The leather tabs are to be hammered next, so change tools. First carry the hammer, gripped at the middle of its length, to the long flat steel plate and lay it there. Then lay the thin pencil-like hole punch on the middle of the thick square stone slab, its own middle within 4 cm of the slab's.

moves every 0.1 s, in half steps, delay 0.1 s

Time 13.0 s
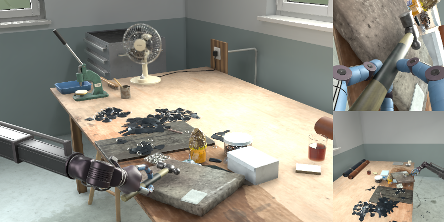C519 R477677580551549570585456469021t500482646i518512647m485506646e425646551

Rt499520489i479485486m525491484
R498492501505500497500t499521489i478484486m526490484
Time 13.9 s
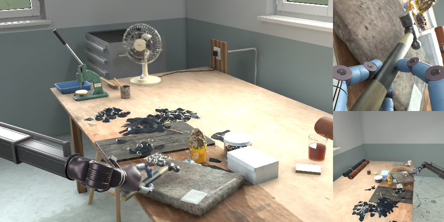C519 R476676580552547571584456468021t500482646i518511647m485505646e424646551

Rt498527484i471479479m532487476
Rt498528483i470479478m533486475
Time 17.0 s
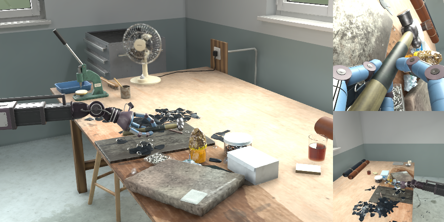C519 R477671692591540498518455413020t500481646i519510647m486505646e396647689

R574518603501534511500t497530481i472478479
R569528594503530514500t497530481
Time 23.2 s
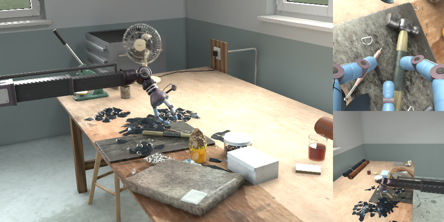C519 R499674729552577462447494415039t500472646i524514647m476514647e443627742

R507514517514522504500
R504508511508514502500
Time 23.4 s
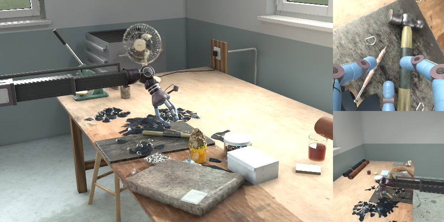C519 R499675731548579462440498420039t500472646i524514647m476514647e447626744

hold
hold
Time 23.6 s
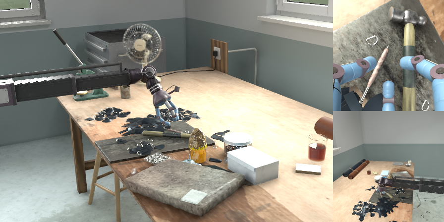C519 R500676732546581462437500422039t500472646i524514647m476514647e449626745

R500500500
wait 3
R502510499506500506500t500502500i498499500m502499500
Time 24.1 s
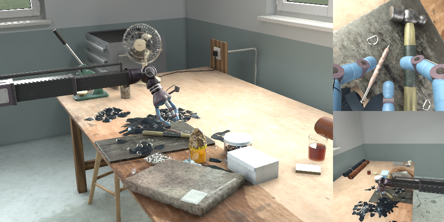C519 R500676732546581462437500423039t500472646i524514647m476514647e449626745

R503520498512500514500i496498499m504498499
R505532497519500521500t500509497i488493495m512493495
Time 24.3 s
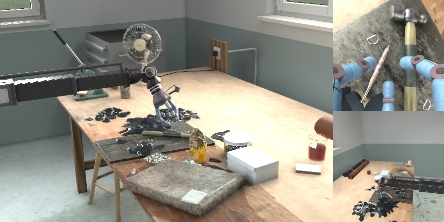C519 R500677732544582464437500423037t500473646i523513647m477514647e449626745

R505536497523500528500t500501499i498499499m502499499
R505538497527500531500t500506498i493496497m507496497
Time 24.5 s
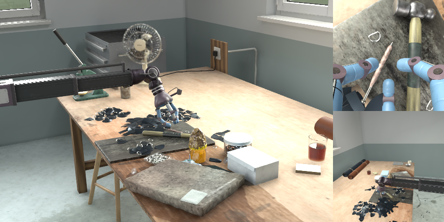C519 R500680732539587468437500423025t500478645i517510644m483510644e452626743

R505534497528502533500t500497502i505503503m495503503
R505530497528502533500
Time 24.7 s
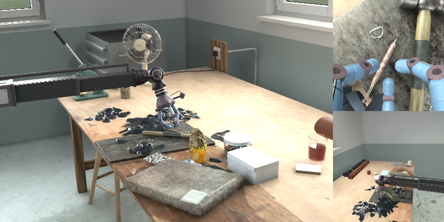C519 R500683732530592475436500423023t500479645i516509644m484510644e457626739

R504524495528500533500
R503518498528500533500
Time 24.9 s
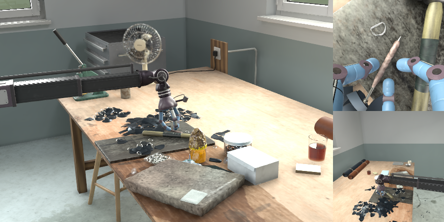C519 R500686732521596483436500423030t500476646i520511646m480512646e463626735

R502512496525500532500
R503506498522500527500
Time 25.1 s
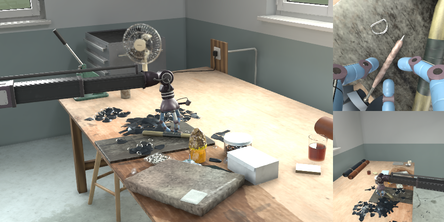C519 R500687732512599491436500423032t500475647i521512647m480512646e468627731

R502504499516500521500m498500500
hold
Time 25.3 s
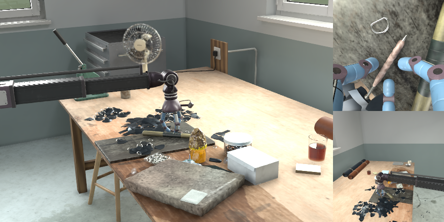C519 R500688732504600497436500423032t500475647i521512647m480512646e473626727

hold
R500500500
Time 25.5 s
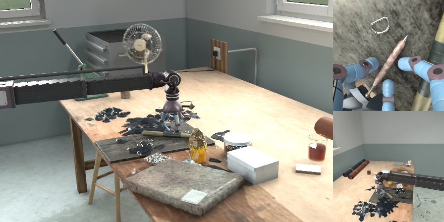C519 R500688732501600499436500423033t500475647i521512647m478512646e476626725

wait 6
Rt500505500i495497500m504498500
hold
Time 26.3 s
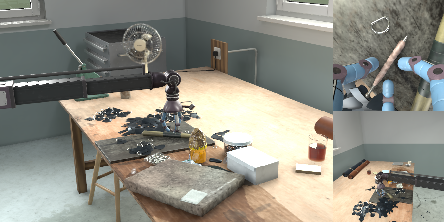C519 R500688732501600500436500423033t500475647i521512647m478512646e476626725

Rt500505500i495497500m504498500
Rt500505500i495497500m504498500
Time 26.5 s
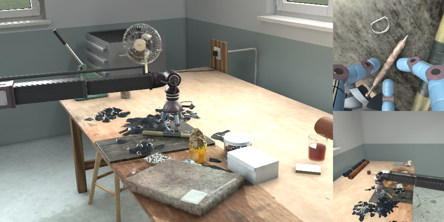C519 R500688732501600500436500423027t500479647i518510647m480511647e476626725

Rt500505500i495497500m504498500
Rt500505500i495497500m504498500
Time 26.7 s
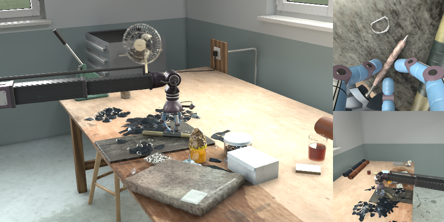C519 R500688732501600500436500423022t500481647i516509647m482510647e476626725

Rt500505500i495497500m504498500
Rt500505500i495497500m504498500
